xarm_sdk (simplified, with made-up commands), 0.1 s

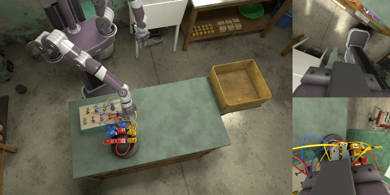R 659 26 207, 63 -14 -76, 76 -7 64, 11. L 211 371 250, 0 -1 -100, -1 -100 1, 26. Base. Camera 1028 -111 1446, -34 22 -91, 53 85 1
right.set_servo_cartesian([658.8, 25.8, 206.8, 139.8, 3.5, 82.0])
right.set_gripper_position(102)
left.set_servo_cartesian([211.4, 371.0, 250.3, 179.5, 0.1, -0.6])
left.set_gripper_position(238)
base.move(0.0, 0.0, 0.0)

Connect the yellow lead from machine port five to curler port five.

right.set_servo_cartesian([660.0, 19.3, 203.5, 139.9, 3.9, 81.6])
right.set_gripper_position(0)
left.set_servo_cartesian([212.0, 370.3, 250.5, 179.6, 0.1, -0.6])
base.move(0.0, -0.1, 0.0)
